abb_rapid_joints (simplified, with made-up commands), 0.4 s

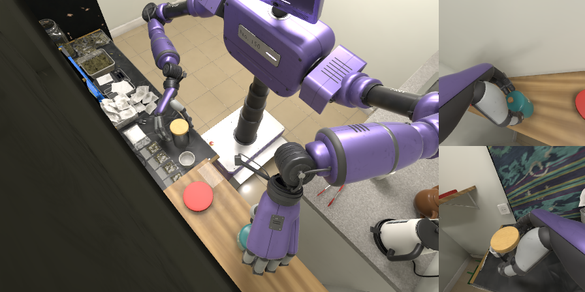R joints 41 57 -68 134 -165 38 -68, 581 -74 125, 3 82 -58, 100 -3 0, 116, tips 26 11 218, 37 153 219, 7 153 219, -22 155 213, -48 158 191. L joints -16 130 28 109 90 -70 79, 736 571 465, -1 -1 -100, -80 -60 1, 81, tips 26 -28 218, 37 -136 219, 7 -136 219, -22 -129 213, -48 -133 191. Torso joints 434. Camera 911 526 1290, -34 -30 -89, -75 66 6
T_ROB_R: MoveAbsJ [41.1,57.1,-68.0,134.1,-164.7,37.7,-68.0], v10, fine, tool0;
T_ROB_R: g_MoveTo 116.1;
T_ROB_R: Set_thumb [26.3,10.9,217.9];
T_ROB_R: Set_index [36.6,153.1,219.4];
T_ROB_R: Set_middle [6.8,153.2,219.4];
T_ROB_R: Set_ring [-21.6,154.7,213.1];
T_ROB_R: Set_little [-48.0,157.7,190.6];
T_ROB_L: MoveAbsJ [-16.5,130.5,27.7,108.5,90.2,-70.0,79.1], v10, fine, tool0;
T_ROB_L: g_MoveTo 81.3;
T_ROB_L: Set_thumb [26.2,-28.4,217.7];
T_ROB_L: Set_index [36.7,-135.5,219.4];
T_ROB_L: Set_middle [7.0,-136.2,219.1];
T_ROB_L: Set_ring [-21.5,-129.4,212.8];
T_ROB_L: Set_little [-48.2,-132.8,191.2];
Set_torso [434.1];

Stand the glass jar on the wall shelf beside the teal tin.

T_ROB_R: MoveAbsJ [40.9,56.9,-67.8,134.1,-165.2,37.9,-67.7], v10, fine, tool0;
T_ROB_R: g_MoveTo 116.2;
T_ROB_R: Set_thumb [26.3,11.0,217.7];
T_ROB_R: Set_index [36.6,153.2,219.4];
T_ROB_R: Set_middle [6.8,153.5,219.4];
T_ROB_R: Set_ring [-21.6,154.5,213.0];
T_ROB_R: Set_little [-48.0,157.7,190.8];
T_ROB_L: MoveAbsJ [-16.8,130.2,27.0,109.8,88.4,-69.1,80.9], v30, fine, tool0;
T_ROB_L: g_MoveTo 66.6;
T_ROB_L: Set_thumb [27.5,-55.6,213.5];
T_ROB_L: Set_index [35.9,-118.7,217.3];
T_ROB_L: Set_middle [6.8,-126.5,217.3];
T_ROB_L: Set_ring [-21.6,-129.8,212.8];
T_ROB_L: Set_little [-48.1,-133.1,191.2];
